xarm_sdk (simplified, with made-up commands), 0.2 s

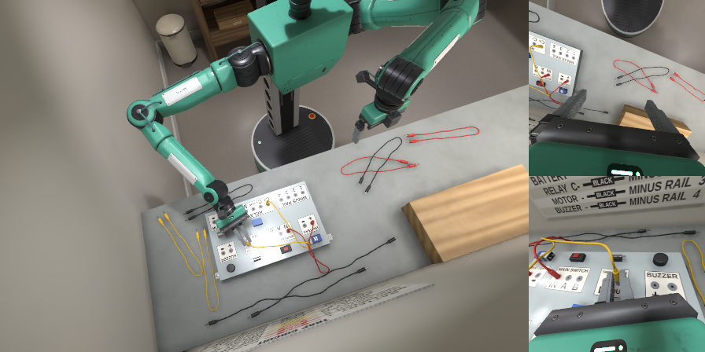R 604 -537 70, 87 8 -50, 9 -100 0, 11. L 554 -47 346, 0 0 -100, 0 100 0, 110. Base. Camera 813 -467 1033, -38 10 -92, 46 88 -10
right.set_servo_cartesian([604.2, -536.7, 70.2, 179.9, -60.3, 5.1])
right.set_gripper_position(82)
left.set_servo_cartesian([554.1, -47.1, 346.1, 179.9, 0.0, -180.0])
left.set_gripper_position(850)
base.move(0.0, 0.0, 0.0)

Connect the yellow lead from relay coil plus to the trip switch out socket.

right.set_servo_cartesian([604.0, -537.3, 59.9, 180.0, -60.1, 4.9])
right.set_gripper_position(0)
left.set_servo_cartesian([554.2, -47.1, 346.0, 179.9, 0.0, -180.0])
